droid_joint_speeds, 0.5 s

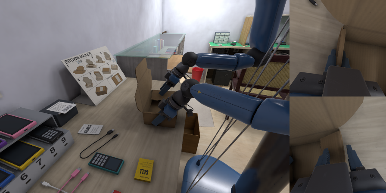R joints -19 -17 112 -4 -61 12, 440 -103 894, 56 14 -82, 16 -99 -6, 47. L joints -33 -17 103 -28 -62 50, 412 105 846, 58 10 -81, 16 -99 -1, 13. Torso joints 777. Base. Camera 266 567 1266, 34 -79 -51, -93 -37 -3

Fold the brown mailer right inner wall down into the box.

[0.01, -0.03, -0.04, -0.07, 0.11, -0.01, 0.86, 0.00, 0.00, 0.00, 0.00, 0.00, 0.00, 0.93, 0.000, 0.000, 0.000, 0.000]
